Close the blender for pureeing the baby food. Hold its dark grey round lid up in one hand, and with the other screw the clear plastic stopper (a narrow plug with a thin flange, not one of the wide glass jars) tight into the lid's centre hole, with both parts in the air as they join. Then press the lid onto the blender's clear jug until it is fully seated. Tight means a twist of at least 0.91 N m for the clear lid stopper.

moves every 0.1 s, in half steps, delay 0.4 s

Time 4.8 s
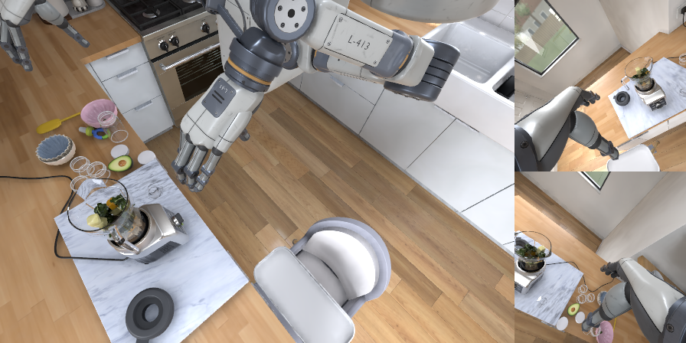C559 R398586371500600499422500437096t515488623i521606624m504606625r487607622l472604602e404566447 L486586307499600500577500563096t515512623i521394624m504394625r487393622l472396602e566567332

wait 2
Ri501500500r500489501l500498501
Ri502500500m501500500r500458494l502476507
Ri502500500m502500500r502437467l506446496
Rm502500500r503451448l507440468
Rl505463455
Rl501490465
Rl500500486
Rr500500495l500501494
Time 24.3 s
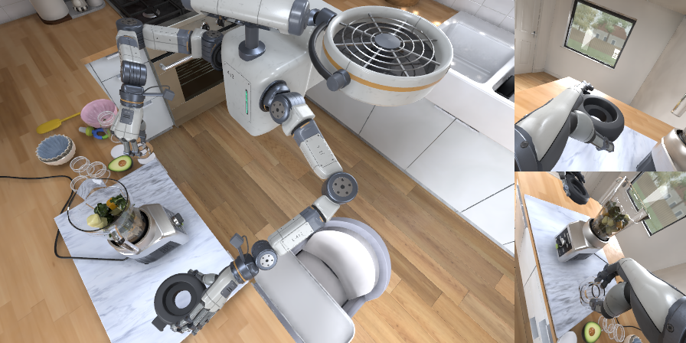C559 R412664370486599501481498402029t515524624i524569626m505567625r490543556l478542551e401628456 L459679267410541512523523595096t511500625i521371607m502371614r483379612l469375583e558653324

L500500500
hold
R500500500
R500494500 L500494500
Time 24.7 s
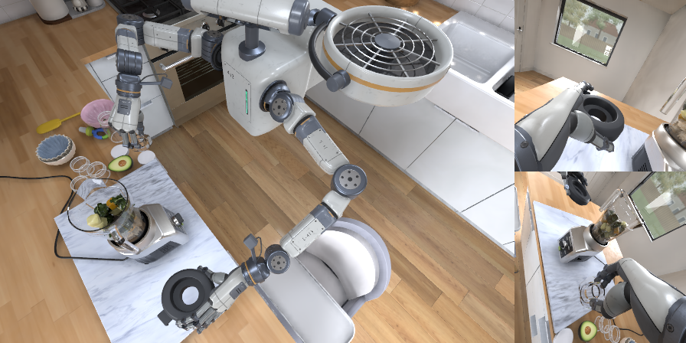C559 R412659372486599500486498401028t515524624i525569625m506567625r490543556l478542551e401626458 L464675268411541518530523593096t511500625i521371607m502371614r483379612l469375583e562645324

R500486500e500480500 L500486500e500488500
R500476500e500470500 L500476500e500476500
R500468500e500464500 L500466500e500466500
R500462500e500460500 L500458500e500462500
R500450500e500454500 L500450500e500454500
R501444502e502450499 L500446500e500448500
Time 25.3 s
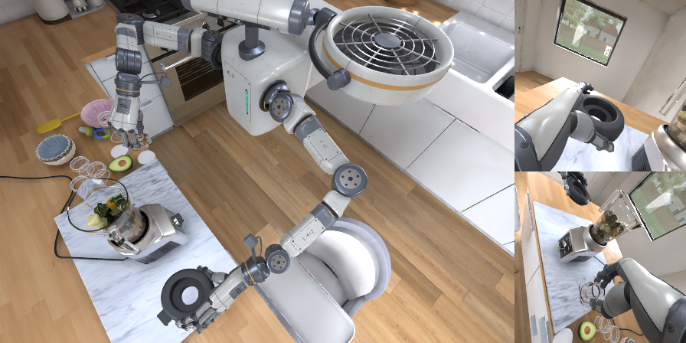C559 R412658372486599500485498401028t515524624i525569625m506567625r490543556l478542551e401624458 L464674268411541518530523593096t511500625i521371607m502371614r483379612l469375583e562643324

R500448500e502452499 L500448500e500452500
R500458500e499460498 L500458500e500460500
R500458500e499460498 L500458500e500458500
R500456500e500456500 L500454500e500456500
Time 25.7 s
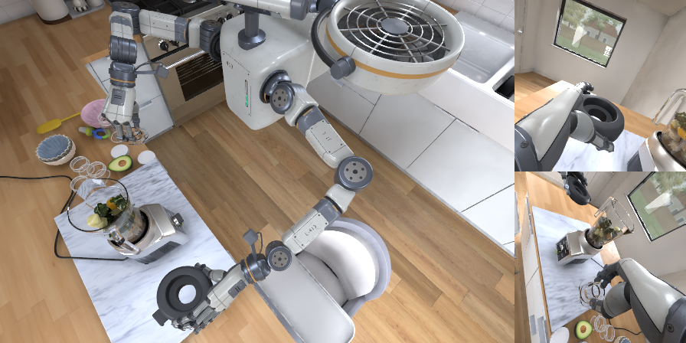C559 R412649372486599500485498401028t515524624i525569625m506567625r490543556l478542551e401615458 L464665268411541518530523593096t511500625i521371607m502371614r483379612l469375583e562635324

R498458501e500456500 L500454500e500456500
R498456501t502531489e500456500 L500456500e500456500
R500456500e500456500 L500456500e500456500
R500456500e500456500 L500458500e500458500
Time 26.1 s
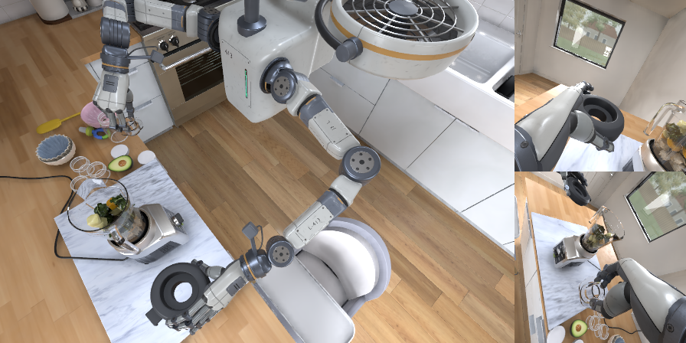C559 R412638372486599500485498401028t515524624i525569625m506567625r490543556l478542551e401606458 L464655268411541518530523593096t511500625i521371607m502371614r483379612l469375583e562625324

R500456500e500456500 L500456500e500456500
R500458500e500456500 L500456500e500456500
R500458500e500456500 L500456500e500456500
R500454500e500456500 L500454500e500456500
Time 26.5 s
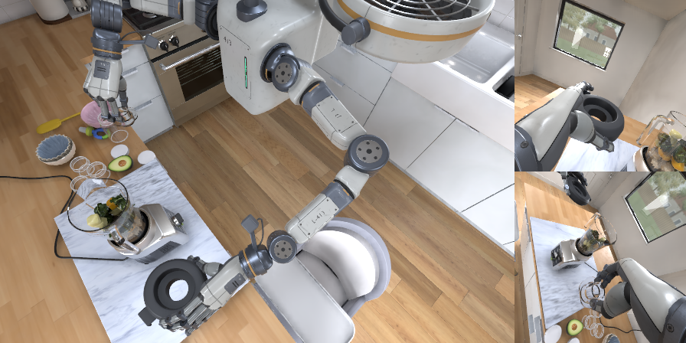C559 R412629372486599500485498401028t515524624i525569625m506567625r490543556l478542551e401596458 L464645268411541518530523593096t511500625i521371607m502371614r483379612l469375583e562615324

R501458502e500458500 L500456500e500458500
R501458502e500458500 L500458500e500458500
R500458500e500456500 L500458500e500458500
R500458500e500456500 L500458500e500458500
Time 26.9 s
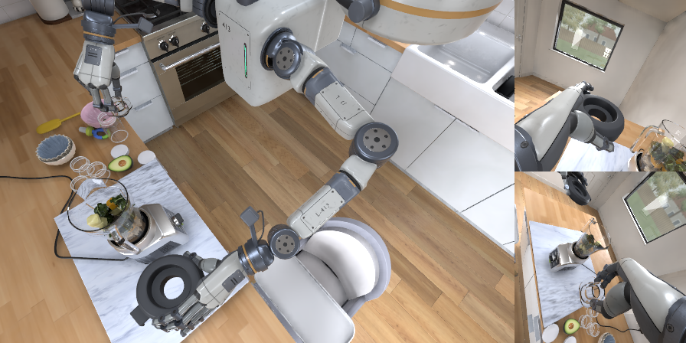C559 R412619372486599500485498401028t515524624i525568625m506567625r490543556l478542551e401586458 L464635268411541518530523593096t511500625i521371607m502371614r483379612l469375583e562605324

R500458500e500456500 L500458500e500456500
R500460500e500458500 L500458500e500456500
R500468500e500462500 L500466500e497462499
R500478500e500472500 L500478500e498474501
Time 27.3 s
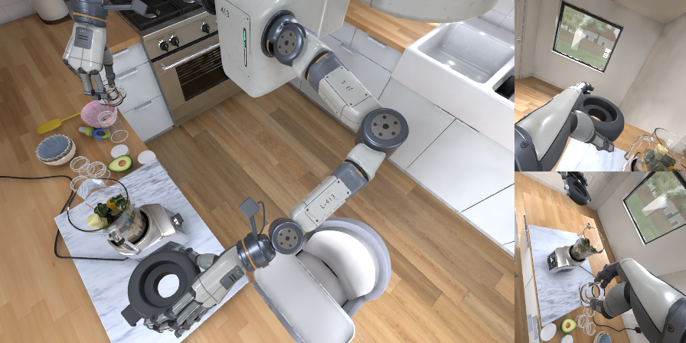C559 R412610372486599500485498401028t515524624i525568625m506567625r490543556l478542551e401576458 L464626268411541518530523593096t511500625i521371607m502371614r483379612l469375583e562596324

R500488500 L500488500
hold
hold
hold
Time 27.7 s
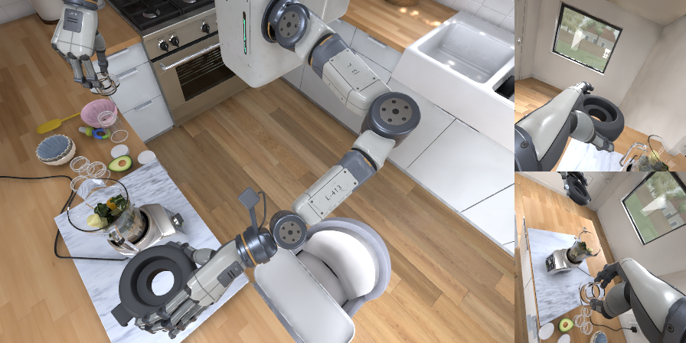C559 R412601372486599500485498401028t515524624i525568625m506567625r490543556l478542551e401566458 L464617268411541518530523593096t511500625i521371607m502371614r483379612l469375583e561586324

hold
R501498502 L501496506500504500500
R501496502 L502494515500508500500
R504494502500498500500 L502488529500516500500
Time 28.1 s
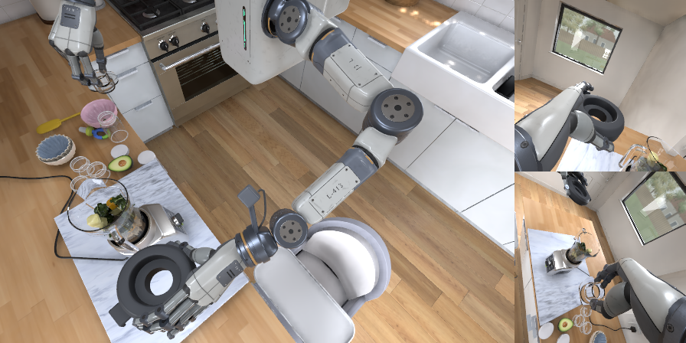C559 R412600372486599500485498401028t515524624i525568625m506567625r490543556l478542551e401566458 L464616268411541518530523593096t511500625i521371607m502371614r483379612l469375583e561585324

R505494504500494500500 L502486540500524500500
R505492504500494500500 L503484549501530502500
R505492504500494500500i497481494m500486495 L505484557502534499500
R506492506500494500500 L503482558502536499500
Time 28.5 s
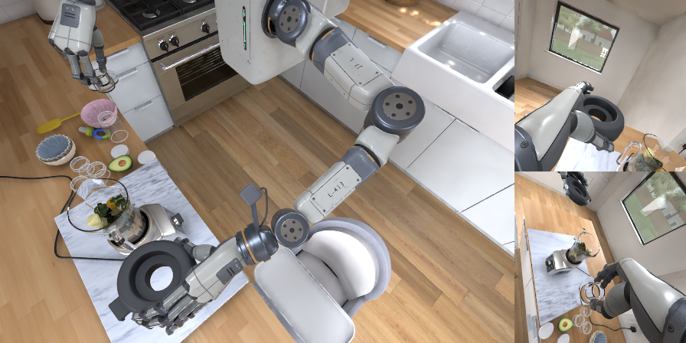C559 R412600372486599500486498401028t515524624i525568625m506567625r490543556l478542551e401566459 L464615270412541522534523591096t511500625i521371607m502371614r483379612l469375583e562585324

R506490506500494500500 L501484559500536500500
R506490506500494500500 L495486560501536502500
R506492506500492500500 L489490562501536502500
R505492504500492500500 L479496560500534500500
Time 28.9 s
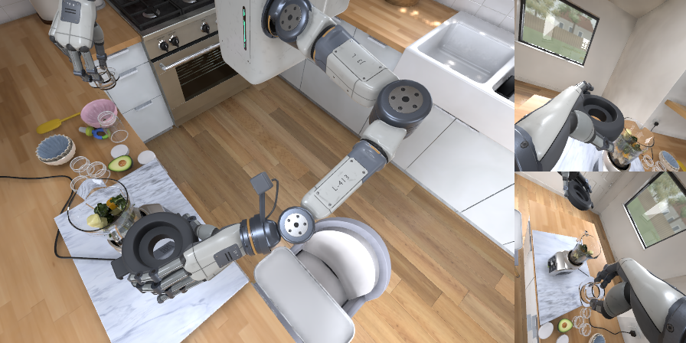C559 R413598373486599500490498401028t515524624i525568625m506567625r490543556l478542551e401565459 L465612283419541542554522581096t511500625i521371607m502371614r483379612l469375583e563582325

R506492503500494500500 L473498561500534500500
R505490504500494500500 L469500563500536500500
R506490506502494499500 L467502563500536500500
R506492506502494499500 L465502564500534500500
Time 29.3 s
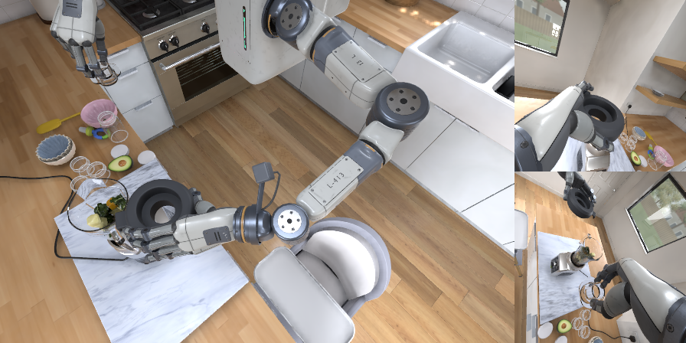C559 R415596374486599499496498400028t514524624i525568625m506567625r490543556l478542551e401565461 L464610297434541563574522564096t511500625i521371607m502371614r483379612l469375583e562583324

R505492504500494500500t504532489 L465502564501534502500
R505492504500494500500 L467502563501534502500
R506492506500494500500 L467504563500534500500
R506492506500494500500 L466502565500534500500
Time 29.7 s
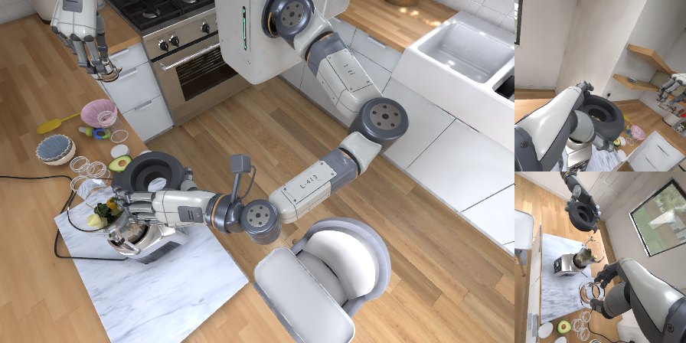C559 R416594375486599499500499400028t514524624i525568625m506567625r490543556l478542551e402565461 L457610311453541578588522541096t511500625i521371607m502371614r483379612l469375583e556588321

R505494504500494500500 L464502566498536501500
R504496502 L466502565499534503500
L464502566501534502500
L466504565500534500500
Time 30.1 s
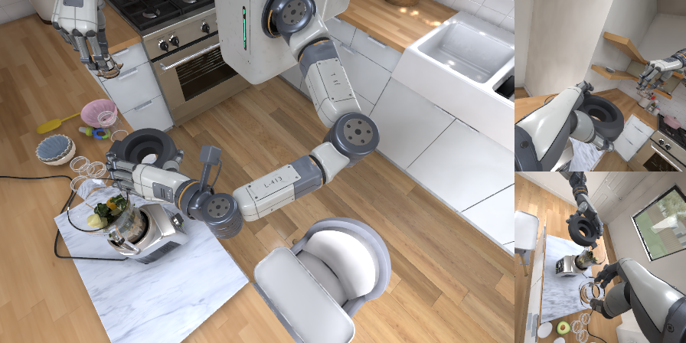C559 R417593376486599498505499400028t515524624i525568625m506567625r490543556l478542551e402564462 L451611326475541588596522517096t511500625i521371607m502371614r483379612l469375583e545594318

L467502567500534500500
L470502561500532500500
L473502550500526500500
L481500536500518500500
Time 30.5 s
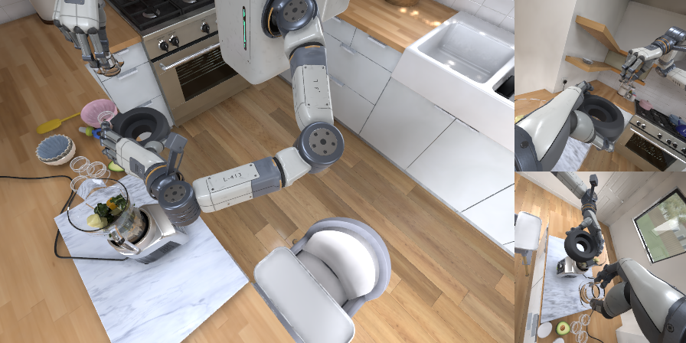C559 R418592376486599498507499400028t515524624i525568625m506567625r490543556l478542551e402564462 L443612342502541591597523487096t511500625i521371607m502371614r483379612l469375583e526599317

L490500522500510500500
L496500509500504500500
hold
hold
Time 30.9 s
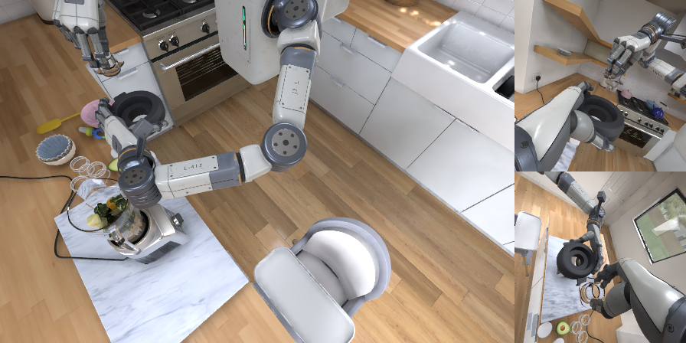C559 R418592377486599498507499400028t515524624i525568625m506567625r490543556l478542551e402564462 L438612353520541589592523469096t511500625i521371607m502371614r483379612l469375583e515600319

R504500495 L500500500
R511500487 L500500500501500502500
R518500476
R524502466 L501500497503500501500
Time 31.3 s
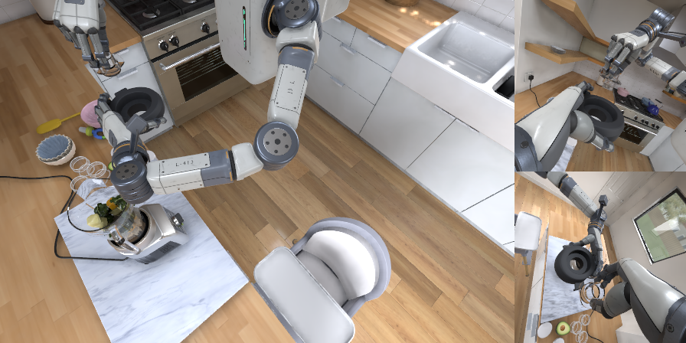C559 R418592376486599498507499400028t515524624i525568625m506567625r490543556l478542551e402564462 L437612355523541588591522466096t511500625i521371607m502371614r483379612l469375583e511600319

R530504455499498498500
R534504451 L500500500502500499500
R535504452
R534506455t505532488m500486494
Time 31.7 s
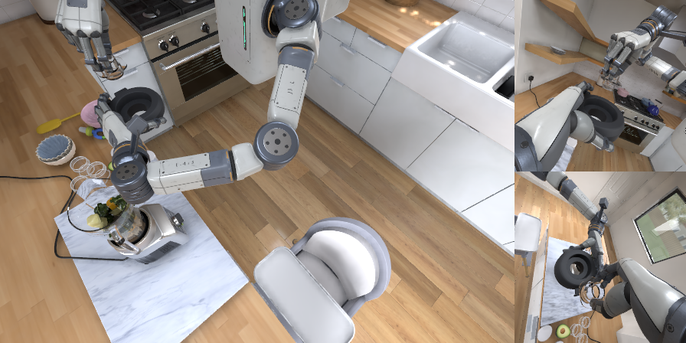C559 R421592373486599498507499400028t515524624i525568625m506567625r490543556l478542551e402564459 L437612355523541589591523466096t511500625i521371607m502371614r483379612l469375583e511600320

R528512464
R519520473e504498475
R511528487
R504530495497500499500
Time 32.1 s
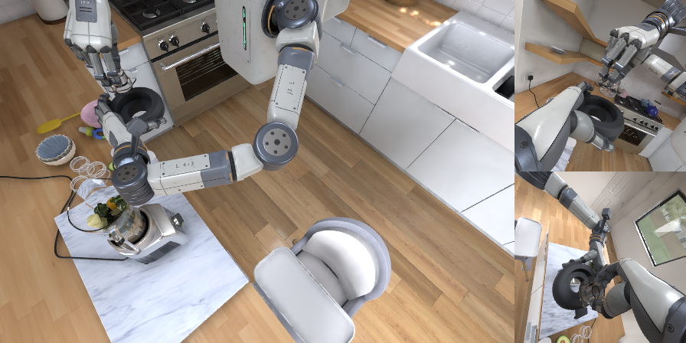C559 R428593362487599498508499400028t515524624i525568625m506567625r490543556l478542551e402562447 L437612354523539589591523466096t511500625i521371607m502371614r483379612l469375583e511601320

R501530502
R499526503
R500518500
R500512500
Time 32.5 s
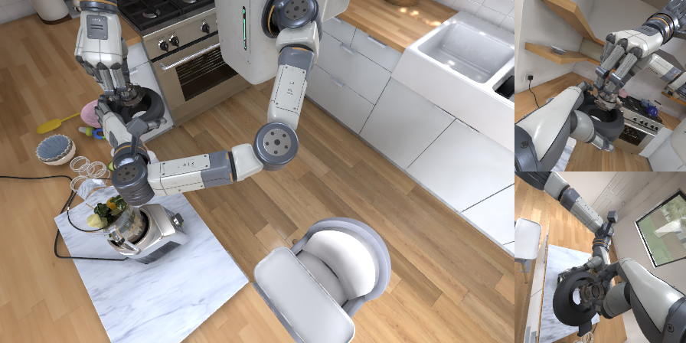C559 R432598357487599497508498400028t516524624i525569625m506567625r490543556l478542551e403562440 L437612354523539589591523466096t511500625i521371607m502371614r483379612l469375583e511601320

hold
R500502500
hold
hold
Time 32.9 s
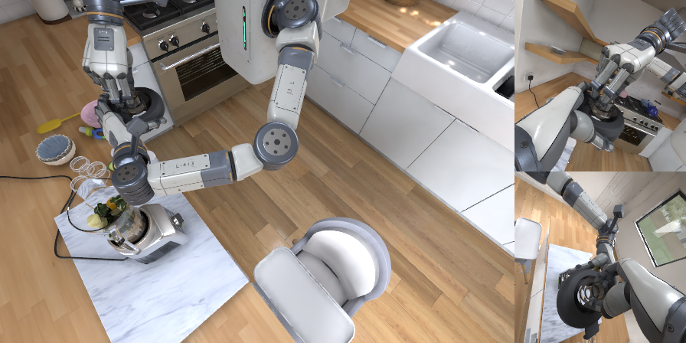C559 R432603357487599496508497400028t516524624i525569625m506567625r490543556l478542551e402565441 L437612354523539589591523466096t511500625i521371607m502371614r483379612l469375583e511601320

R500502500
R500504500
R500508500
R500510500
R500510500
R500508500
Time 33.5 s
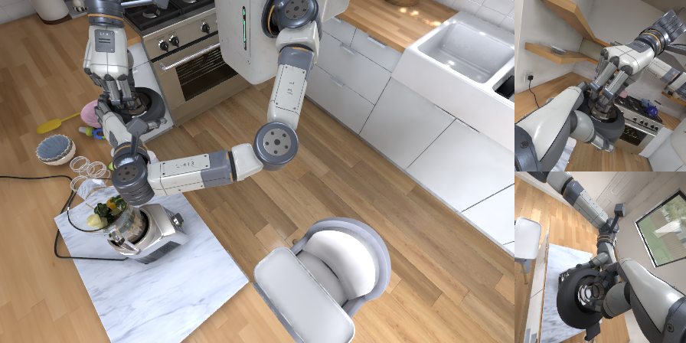C559 R432604357487599496508497400028t516524624i525569625m506567625r490543556l478542551e402565441 L437612354523539589591523466096t511501625i521371607m502371614r483378612l469375583e511601320

R500508500
R501510502
R501510502
R500508500
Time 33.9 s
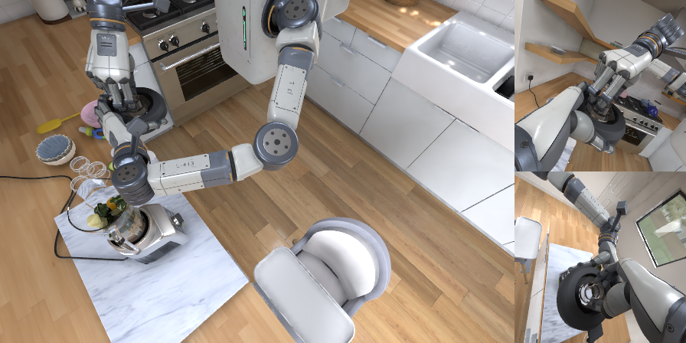C559 R432606357487599497508498400028t516524624i525569625m506567625r490543556l478542551e402566441 L437612354523539589591523466096t511503624i521371607m502370614r482378611l469375583e511601320

R500508500
R500510500t503532489i496480494m500487495
R500510500
R500508500
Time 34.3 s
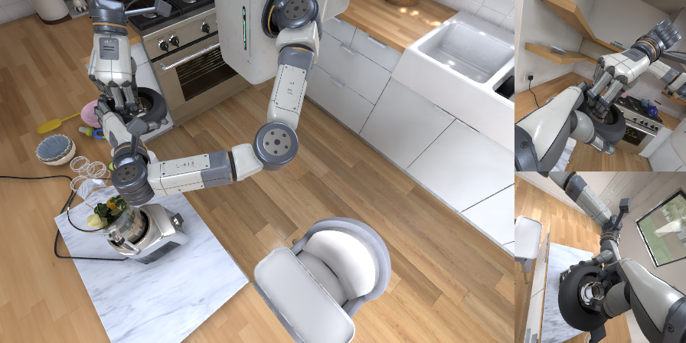C559 R432608357487599497508497400028t516524624i525569625m506567625r490543556l478542551e402567441 L437612354523539589591523466096t511505624i521371607m502369614r482377611l469375583e511601320

R500500500 L500500500500500500500
hold
hold
hold
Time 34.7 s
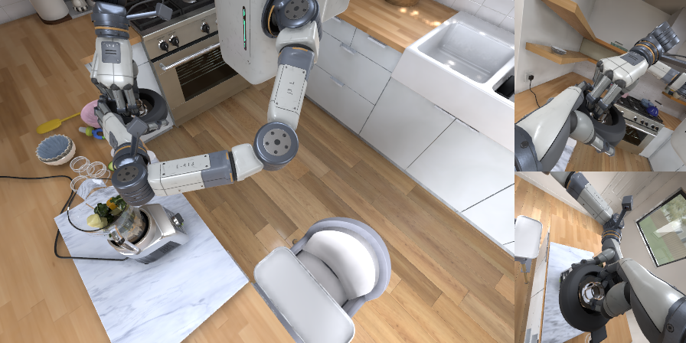C559 R432609357487599496508497400028t516524624i524568626m507566625r490543556l478542551e402568441 L437613354523540589591523467096t510506623i521371607m502369613r481376611l469375583e511601320

hold
Lt517477504
Rt502532489i498481494m500488496
R499500498500510500500t501525492i498485495m500492497r500500499 Lt513478504
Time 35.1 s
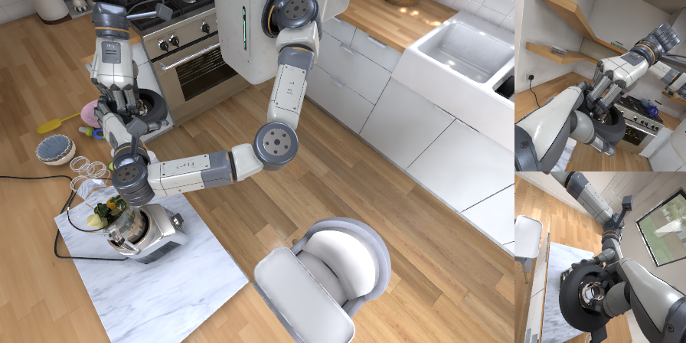C559 R432609357487599497508498400029t516524624i523568626m507566625r490543556l478542551e402568441 L437613354523540589591523467096t510506623i521371607m502368613r481376610l469375583e511601320

R497504499500524500500t502528491i498484495m500491497 Lt506479504m503512505r504517506
R497504499500532500500t503532489i497483495m499489496 Lt502481504m505512505r505516506
R497502499501534502500t504534488i497483495 Lt498482504m506511505r506515506
R497502499501536502500
